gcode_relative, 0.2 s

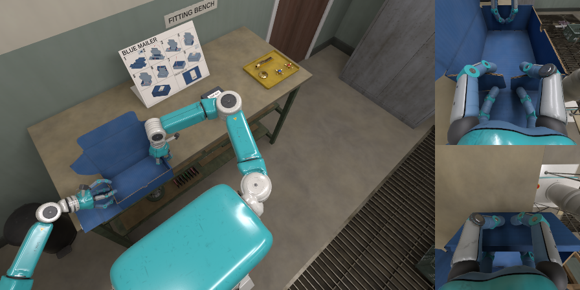R 452 -120 879, 1 6 -100, -70 71 4, 12, tips 0 -15 119, 16 0 119, 0 10 118, -10 0 118. L 446 123 890, -1 -89 -46, -71 -32 62, 53, tips 0 35 123, 32 0 123, 0 -31 123, -33 0 123. Base. Camera -71 19 1820, 39 -35 -85, -63 -78 3

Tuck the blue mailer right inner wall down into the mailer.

T1 G91 G1 X0.0 Y0.0 Z0.0 A0.0 B0.0 C0.0 S0.0
T1 M100 (index) 0.1 0.0 1.0
T2 G91 G1 X0.1 Y15.9 Z3.3 A0.0 B0.0 C0.0 S57.2
T2 M100 (thumb) 0.0 1.2 0.4
T2 M100 (index) 3.9 1.0 0.2
T2 M100 (middle) 0.0 -5.4 -0.6
T2 M100 (ring) -4.3 1.0 0.2
